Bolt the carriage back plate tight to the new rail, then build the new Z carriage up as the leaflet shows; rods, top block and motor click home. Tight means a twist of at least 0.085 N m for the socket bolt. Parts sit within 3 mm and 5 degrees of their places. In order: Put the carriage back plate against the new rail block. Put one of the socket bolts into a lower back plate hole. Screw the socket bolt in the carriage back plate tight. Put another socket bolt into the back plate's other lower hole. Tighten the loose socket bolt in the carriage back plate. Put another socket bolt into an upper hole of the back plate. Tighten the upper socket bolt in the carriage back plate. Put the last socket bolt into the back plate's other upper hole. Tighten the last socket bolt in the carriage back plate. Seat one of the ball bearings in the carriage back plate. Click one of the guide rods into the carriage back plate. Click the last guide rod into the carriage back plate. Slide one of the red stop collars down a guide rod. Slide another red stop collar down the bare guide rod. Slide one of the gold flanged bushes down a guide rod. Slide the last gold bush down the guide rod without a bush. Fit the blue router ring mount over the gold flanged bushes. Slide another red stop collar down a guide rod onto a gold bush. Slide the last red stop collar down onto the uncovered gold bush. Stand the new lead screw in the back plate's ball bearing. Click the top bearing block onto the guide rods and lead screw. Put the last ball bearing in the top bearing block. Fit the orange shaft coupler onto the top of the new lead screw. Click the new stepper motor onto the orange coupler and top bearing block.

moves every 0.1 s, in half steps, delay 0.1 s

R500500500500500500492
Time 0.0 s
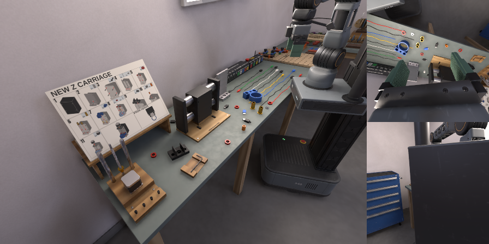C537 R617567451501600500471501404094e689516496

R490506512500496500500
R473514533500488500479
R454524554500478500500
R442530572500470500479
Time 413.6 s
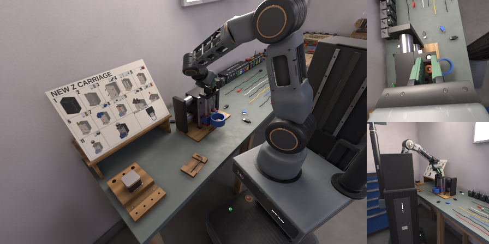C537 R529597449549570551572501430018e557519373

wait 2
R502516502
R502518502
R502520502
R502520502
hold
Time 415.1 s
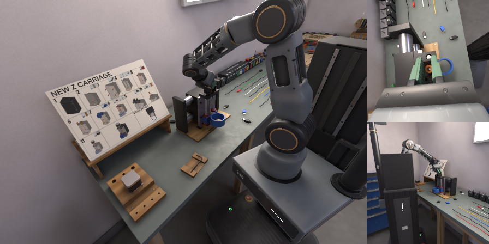C537 R529597449549570551572500430018e557520373

hold
R498496500
R497480496500502502500
R492466489501506504507
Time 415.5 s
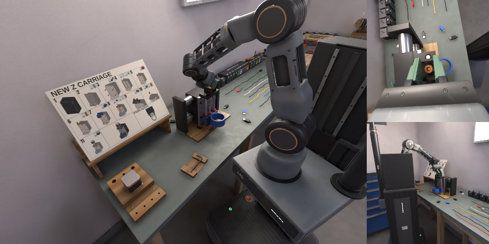C537 R529597449549571551572500430026e557519372

R474478465499514508500
R452502441498524512514
R438520425498530516500
R433528419499532518513
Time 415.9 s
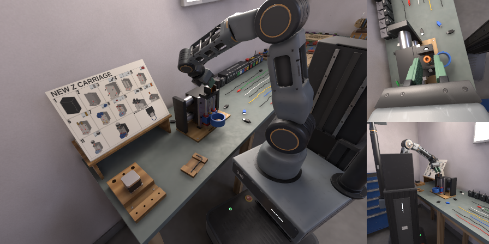C537 R523593442550574546564504424033e557519370

R433534419499532520500
R435536419499532520506
R435536419499534518500
R435534419499534518506
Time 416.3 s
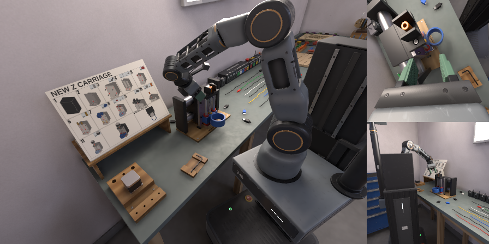C537 R508600423548581533541512410052e549521369

R435536421499534520500
R438534423499532520506
R436534423499532520500
R433532421497534521506
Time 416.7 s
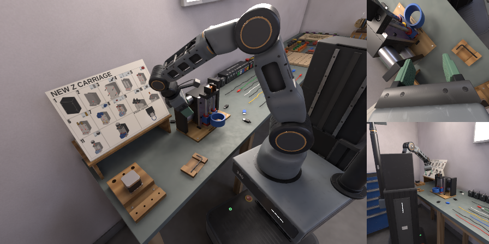C537 R496606408544587523520516403064e543523368

R434532423497534521500
R432532425499532520500
R430530424499532520500
R428530424499534520500
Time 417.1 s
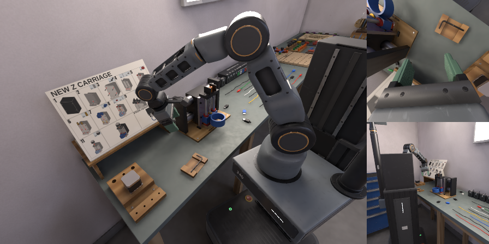C537 R482613393536592513494517402070e536527366

R428530426499534520500
R426530426499534520503
R426532426499532520500
R426534426497532521500
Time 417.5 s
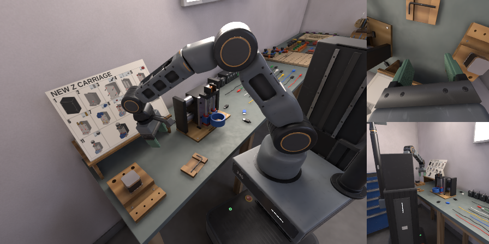C537 R465620375523597506465514407070e527533361

R428536426497534521500
R428538426499534520500
R426542426499532520500
R429546430499532518500
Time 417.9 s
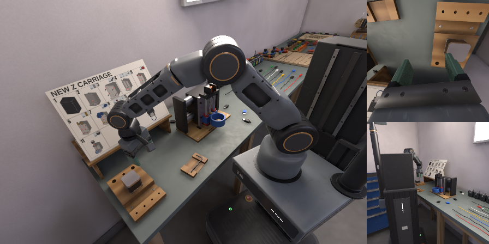C537 R450627360510599501443507418073e519540356

R443544448498526516500
R460538466500520512500
R479524485499510508500
R493510495
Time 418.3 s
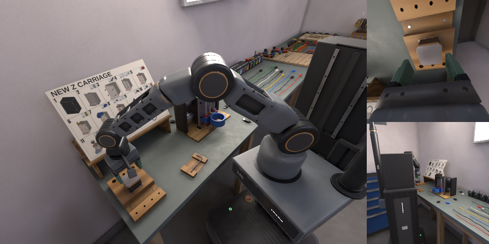C537 R440635350501600500430501428073e514546353

hold
hold
R504518499
R508536499
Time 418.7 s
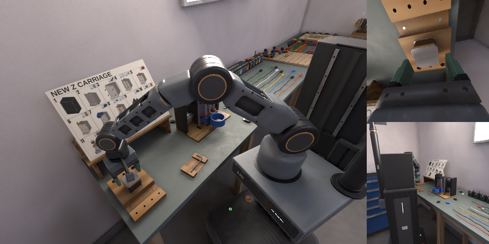C537 R439636350500600500429500429073e514546352

R508552499
R502556500
R500554500
R500542500
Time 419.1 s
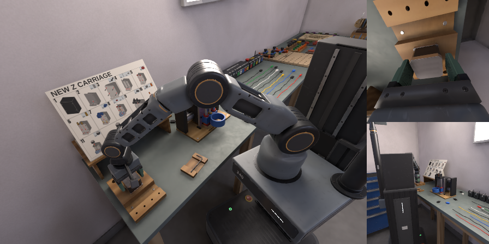C537 R440646350500600500429500429073e511550352

R500524500
hold
R500500500
R500498500500500500460
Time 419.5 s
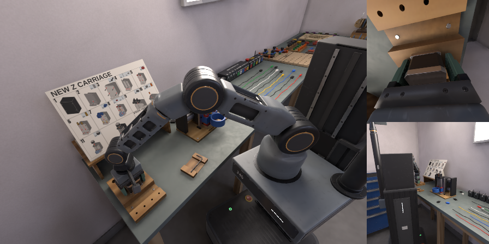C537 R440652350500600500429500429073e509553352

R500500500500500500460
R500500500500500500460
R500500500500500500460
R500500500500500500460
R500500500500500500490
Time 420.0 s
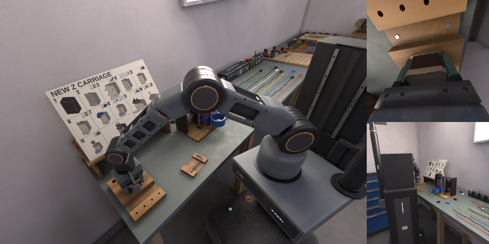C537 R440652350500600500429500429057e509553352

R500500500500500500490
R500500500500500500490
hold
hold
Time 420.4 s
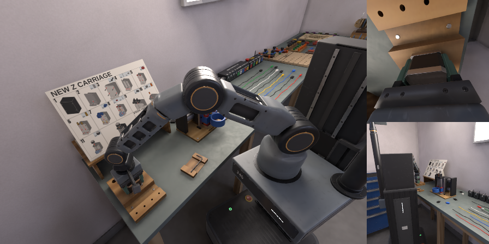C537 R440652350500600500429501429057e509553352

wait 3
R500476500
R503452504
R515436522
R535434541
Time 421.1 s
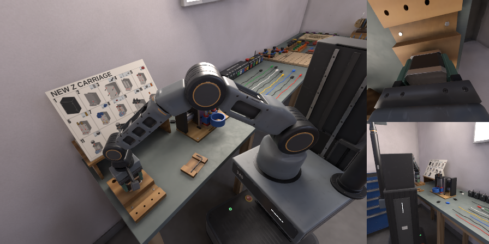C537 R440646350500600500429500429057e511550352

R550436559
R559438568
R562442573
R562442575
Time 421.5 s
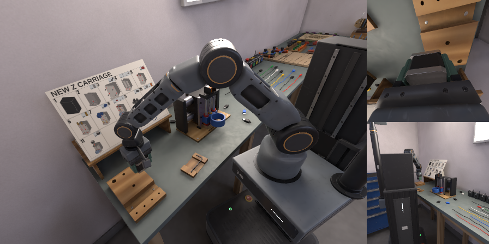C537 R453632365500600500429500429057e524535359

R562444575
R564444577
R564448577
R564448577
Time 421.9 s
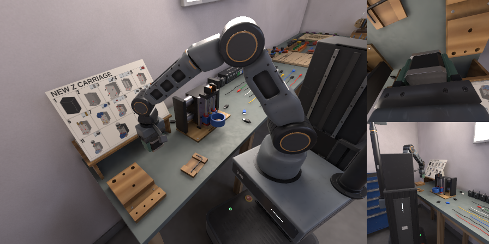C537 R466621380500600500429499429057e537526364

R564448577
R566446577502500500500
R566446575
R566446573
